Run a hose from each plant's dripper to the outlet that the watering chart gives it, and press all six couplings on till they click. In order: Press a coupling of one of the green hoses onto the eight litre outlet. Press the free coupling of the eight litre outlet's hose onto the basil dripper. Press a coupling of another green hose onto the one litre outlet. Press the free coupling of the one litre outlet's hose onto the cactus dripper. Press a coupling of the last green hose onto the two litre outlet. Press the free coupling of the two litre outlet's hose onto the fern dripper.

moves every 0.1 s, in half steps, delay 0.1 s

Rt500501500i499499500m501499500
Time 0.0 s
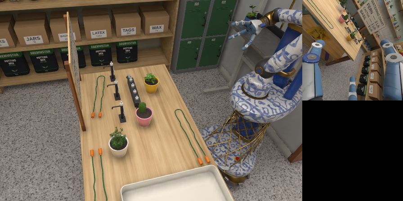C546 R623659532413541473457464583142t500418647i571541647m429541647e686612470

Rt500503500i495497501m505497501
Rt500521506i480488506m520488506
Rt500530507i480488505m520488505
Rt500529506i479488504m521488504
Rt500519502i479488502m521488502
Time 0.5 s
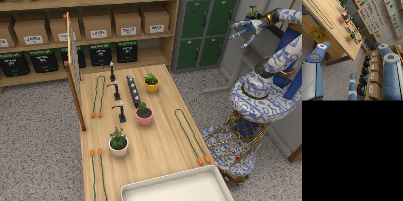C546 R623659532413541473457464583114t500435652i557532651m443532651e686612470

Rt500511500i479489500m521489500
Rt500507498i480489498m520489498
Rt500508498i483491497m517491497
Rt500510496i488493496m512493496
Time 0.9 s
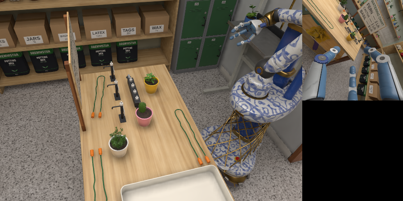C546 R623659532413541473457464583064t500456653i533519652m467519652e686612470

Rt500512495i491494496m509494496
Rt500510495
Rt500506497i497498498m503498498
hold
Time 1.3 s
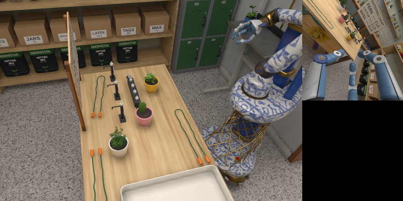C546 R623659532413541473457464583035t500469648i520511648m480511648e686612470

B502497498
B506491494
B511482487
B516473481
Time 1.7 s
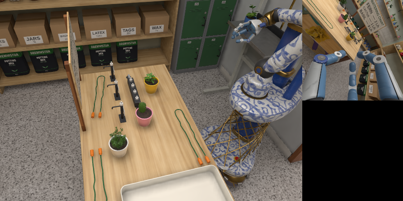C546 R622659533413541474458464583031t500471647i519510647m481510647e684612471

B521463475
B525456470
B529450465
B532444461
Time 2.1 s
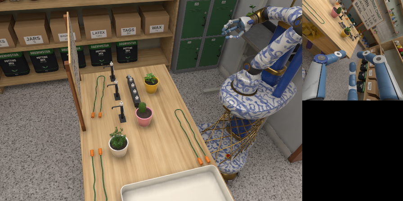C546 R608659543411541480463464586031t500471647i519510647m481510647e667612477

B534441460
B535440459
B534440459
B534440459
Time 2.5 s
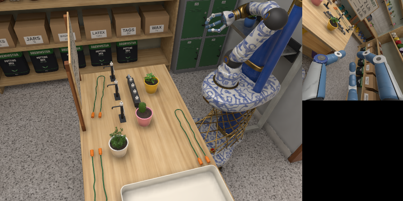C546 R587659562409541490474464590031t500471647i519510647m481510647e638612490

B532444461
B530448464
B526456469
B523462474
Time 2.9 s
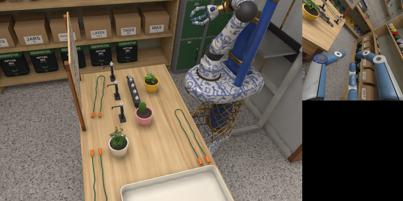C546 R569659583409541500484464592031t500471647i519510647m481510647e611612506

B517471480
B512479486
B507489492
hold
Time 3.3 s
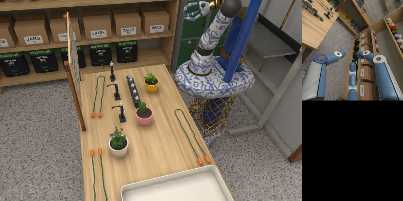C546 R560659596409541506490464593031t500471647i519510647m481510647e597612516

hold
hold
hold
hold
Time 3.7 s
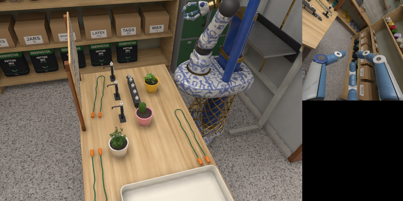C546 R559659596409541506490464593031t500471647i519510647m481510647e596612516

hold
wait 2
R498500502498500500500
R493502507493498497500
R486504512483496493500e512492523
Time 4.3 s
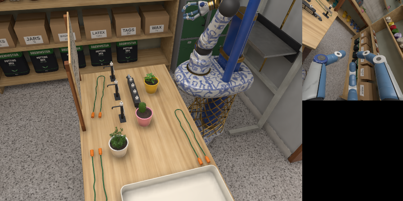C546 R559659596409542506490465593031t500471647i519510647m481510647e596612516

R475506516476496487500e518488534
R464506520470494484500e518486544
R451508523465494479500e513482558
R438512525462496472500e510482567
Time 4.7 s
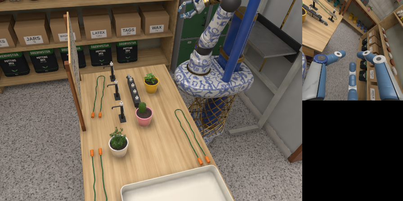C546 R553660600414550493483484597031t500471647i519510647m481510647e599609523

R421514522461496468500e502482574
R400516513462496464500e489484581
R377516503465498461500e474486583
R358518487467500457500e458488582
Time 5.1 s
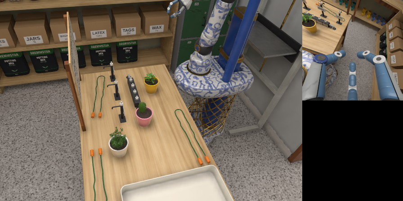C546 R535664603429566474480516597031t500471647i519510647m481510647e599605539

R340520463472502456500e443494575
R331524437480504457500
R325526405483506460500
R323528371487506463500
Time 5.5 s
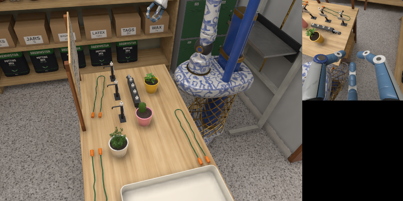C546 R502669593453579461490539591031t500471647i518511647m481510647e586604555

R333530338490506468500e403514508
R349532310493508472500e403518486
R371532288494508477500e408522468
R401530280494508480500e419526456
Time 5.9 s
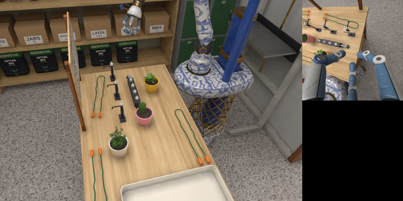C546 R469676558472586457505546589031t500471647i519510647m481510647e565607558

R429530275493508482500
R454528282495508485500
R478526296494506487500
R496524318494506491500
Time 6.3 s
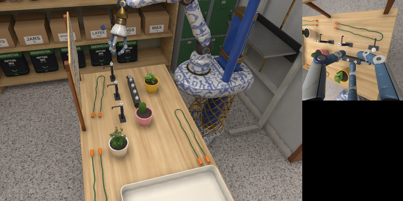C546 R456682512482588455516547587031t500471647i518510647m481510647e549613548

R505520344493506493500
R511514380493504493500
R512510415495502495500
R509506453496502497500
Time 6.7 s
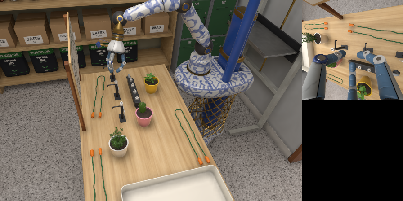C546 R457686481487587453522549584031t500471647i518510647m481510647e543618536

hold
R500498498
hold
hold
hold
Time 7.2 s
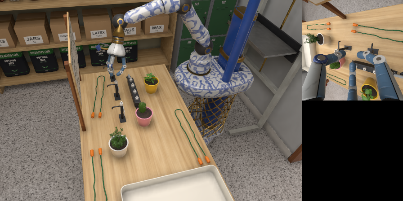C546 R458687477487587452523550584031t500471647i518510647m481510647e542619534

hold
R500500502
hold
R500500502
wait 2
R496488499
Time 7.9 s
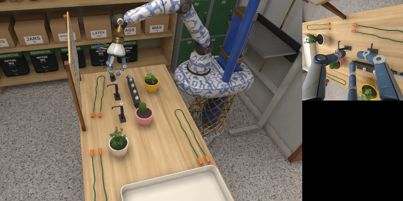C546 R458687478487587452523550584031t500471647i518510647m481510647e542619534

R493482495
R486502487498496502500
R481534480496494501500
R472560474494492501500
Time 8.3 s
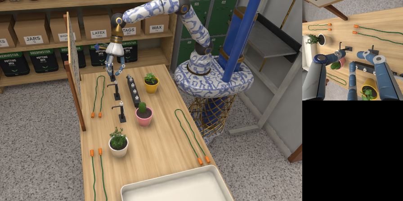C546 R456686476487586451521551583031t500471647i518510647m481510647e541620534

R467572469492490500500
R462578466491486502500
R458582464489486502500
R456578465489488502500
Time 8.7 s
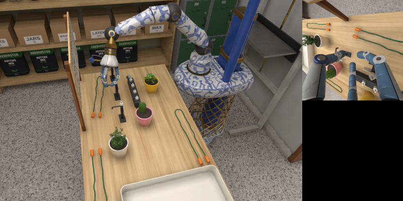C546 R449702469492584446514555582031t500471647i518511647m481510647e531629531

R459568470489490502500
R464560473491492502500
R472550476493494503500
R481544480495496503500
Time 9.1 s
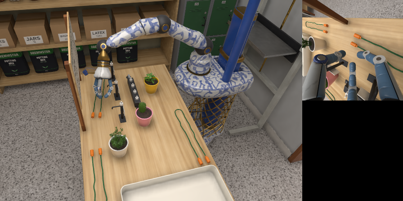C546 R441715463495580440508560580031t500471647i518511647m481510647e519644529

R489536484
R494526489498498502500
R497516493
R498508498
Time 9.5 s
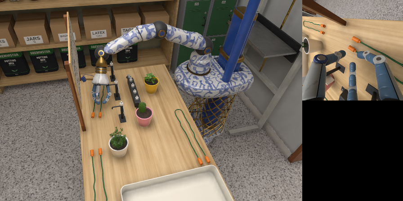C546 R439722460496579439505561579031t500471647i518510647m481510647e515652527

hold
hold
hold
R500510488
R500522478
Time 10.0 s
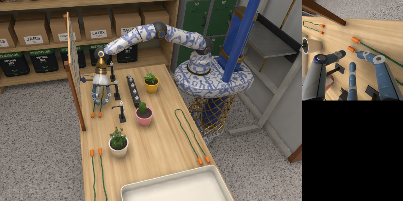C546 R439723459496579439505562579031t500471647i518510647m481510647e515652527

R500534469
R499538471
R498538477
R499532484500502502500
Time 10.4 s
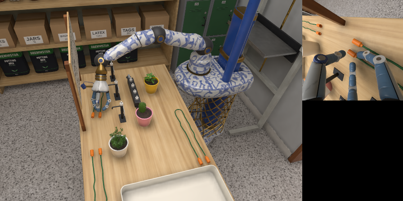C546 R439730453496579439505561579031t500471647i518510647m481510647e514658524

R500526490
R501518494
R500512498
Ri500503501m500503501
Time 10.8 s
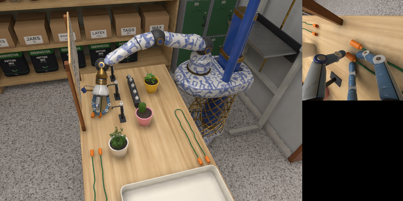C546 R439734452495579439506562579029t500471647i518508646m482508646e513661522

Ri501506502m500506502
Ri501508503m499509503
Ri502510504m499511504
R500508498i502512504m498513504
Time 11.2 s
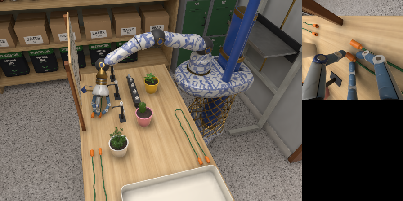C546 R439734451494579439505562578029t500471647i518509646m482509646e513661522

R500508500
R500510500
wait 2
Rt500508500i486490495m514491495
Ri486490494m516489492
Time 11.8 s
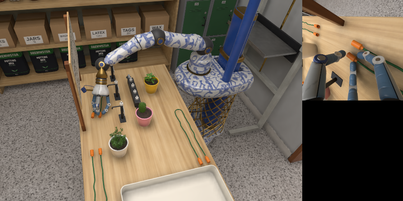C546 R439733451494578438505562578031t500471647i517512648m483511648e513661522

Rt500506500m514490493
Ri494499498m505498498
Ri492500498m507499498
Rt500501499i491499497m508497497
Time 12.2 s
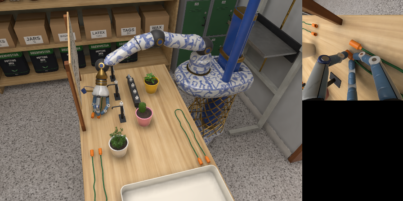C546 R439735451495579439506562579013t500478647i511503645m490503645e513661522

Rt500501500i491498497
Ri491497496m509495496
Ri490497496
Rm509495496
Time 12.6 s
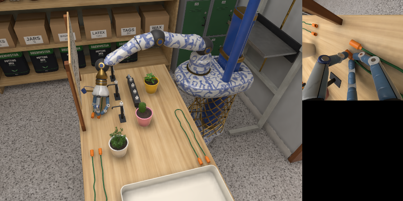C546 R439735451495579439506561579012t500479647i510503646m490503646e513661522

hold
hold
R500492500
R500484500
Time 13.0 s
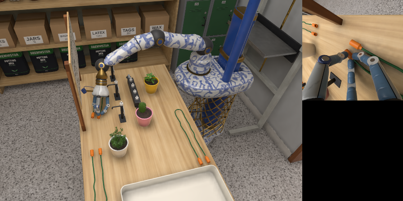C546 R439735451495579439506562579011t500479647i509502646m490501646e513661522

R500474500
R500470500
R500468500
R500468500
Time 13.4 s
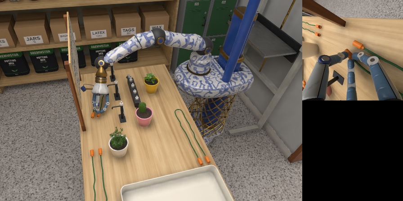C546 R439731451495579439506562579011t500479647i509501646m490500646e514659522

R502478500
R500490500
hold
hold
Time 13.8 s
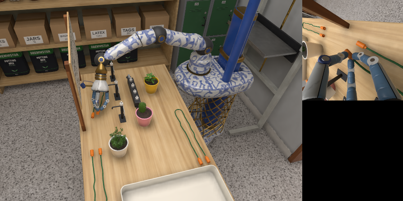C546 R439726451495579439506562578011t500479647i509501646m490500646e515657523

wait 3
R502502498
hold
R500500498500498498500
R500500500
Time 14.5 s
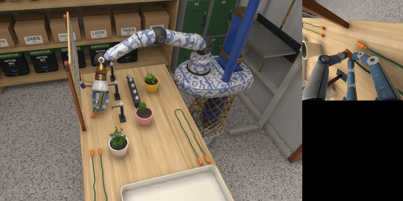C546 R439726451495579439506562579011t500479647i509501646m490500646e515657523

hold
R500492502
R501478504500498500500
R504466511501492506500
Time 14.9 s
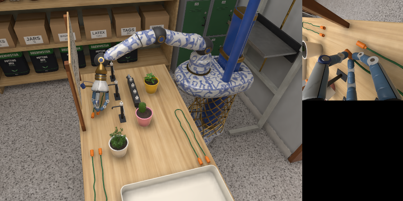C546 R439726451495579439505562579011t500479647i509501646m490500646e514657523

R507460518502484513500
R509454526501478518500
R512450535499472524500
R514448541500466531500
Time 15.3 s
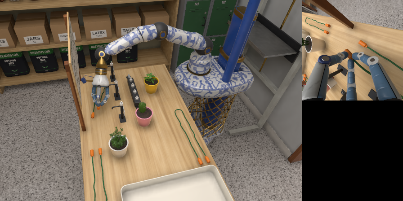C546 R440718455494578438493561579011t500479647i509501646m490500646e517650526

R515450548501460537500
R517452552502456541500
R517458552502456541500
R515462550503456539500e522462553
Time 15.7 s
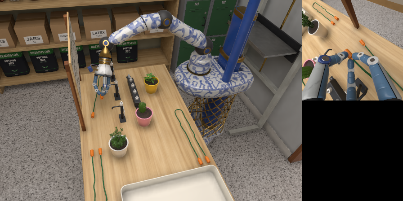C546 R443708464491577437456554572011t500479647i509501646m490500646e522638535

R515466550504456542500
R515470550504456542500
R517472550504456542500
R517474550504458542500
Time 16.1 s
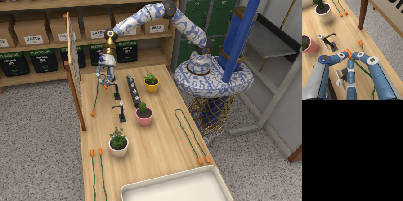C546 R446700475487575435422533554011t500479647i509501646m490500646e527630545

R517476550506458542500
R519480550506458544500
R519484548506458542500
R521486551506458542500
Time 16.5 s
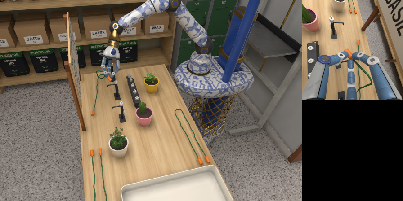C546 R450696485484573434404504528011t500479647i509501646m490500646e533624554

R523488551508458542500
R525492552508458544500
R527496550508458544500
R529500550508458544500
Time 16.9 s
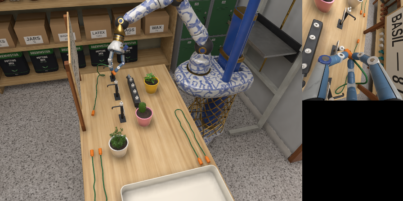C546 R454693496481571432404472498011t500479647i509501646m490500646e539620563

R531502551510460545500
R535508551510460545500
R540514548510460545500
R542522545510462543500
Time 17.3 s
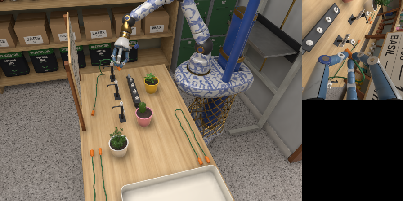C546 R461694506477568431423444470011t500479647i509501646m490500646e546617571

R547528542512462543500e533500549
R548532536511464541500e531504551
R548534527509468536500
R542536516509474530500
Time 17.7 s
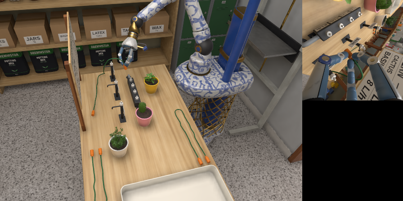C546 R470699515474566430454428449011t500479647i509501646m490500646e554617581

R535536507508480524500
R525532497505484517500
R516524491504490511500
R507518487503494507500
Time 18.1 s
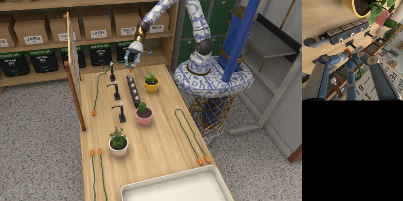C546 R477706517473565429477424440011t500479647i509501646m490500646e556619588

R503512486
R498508489
hold
hold
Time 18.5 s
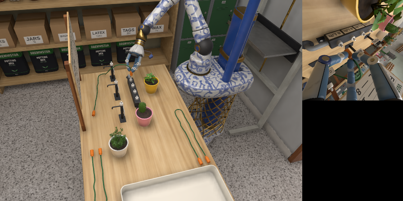C546 R478709514473565429481424438011t500479647i509501646m490500646e554621590

hold
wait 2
R500498500
hold
hold
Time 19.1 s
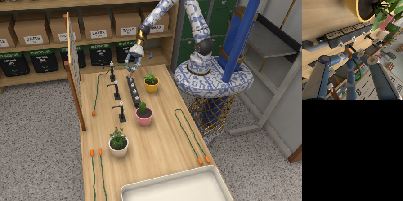C546 R478709514473565429481424438011t500479647i509501646m490500646e554621590

hold
R500504498501500504500
R502508498505500507500
R502514498507500505500
R502516498507500505500
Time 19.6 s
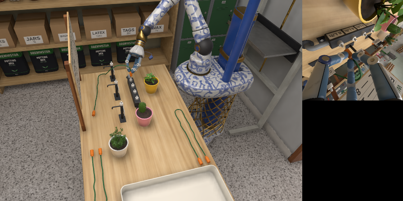C546 R478710514471566430483425436011t500479647i509501646m490500646e554621590

R500516498
R500512500
R500510500
R500510500
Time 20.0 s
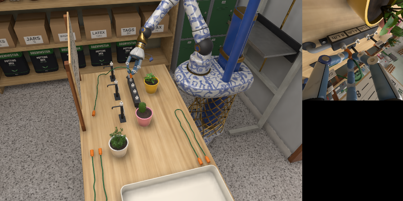C546 R478714514470567432484426435011t500479647i509501646m490500646e553622590

R500512502
R502514502
R502516502
R502516500
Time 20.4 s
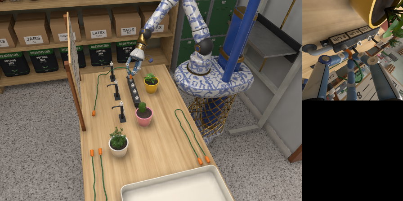C546 R478716514469566432484426435011t500479647i509503646m489501646e551624592

R500518500m510496495
R500520500i492495496m510494495
hold
Ri492493496
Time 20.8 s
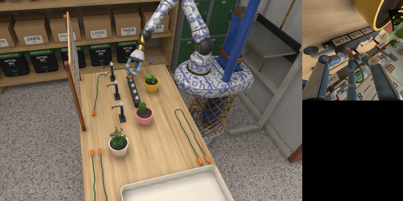C546 R478718515469566432485426435012t500479647i508506646m489503647e550626594

R500502498i492494496m510494495
R499496496
R499490496
R498488498i491496496
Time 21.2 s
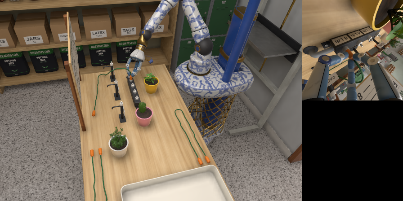C546 R478717514469566432484426435011t500479647i508503646m489501646e551625593

R500490498i490497496
Ri489497495m510498496
Ri488497495m510498496
Rm510497496
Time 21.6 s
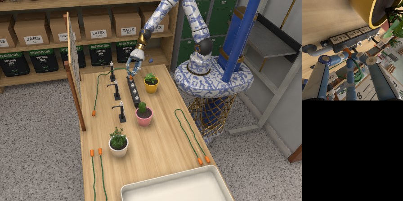C546 R478716514470567432484426435011t500479647i508499647m490497646e551624592

Rt500500499i488497495
hold
Rt500491500i505503500m494504500
Ri508505500m492505500
Rm492506500
Ri508506499m493507499
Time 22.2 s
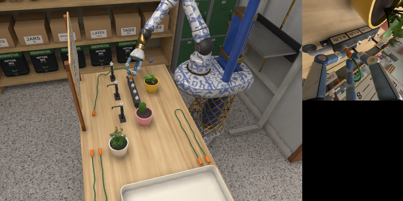C546 R478716514469567432484426435021t500472647i512501646m485499645e551624592

Ri507507500m495509501
Rt500501500i504506500m498508501
Ri502505501m500506502
hold
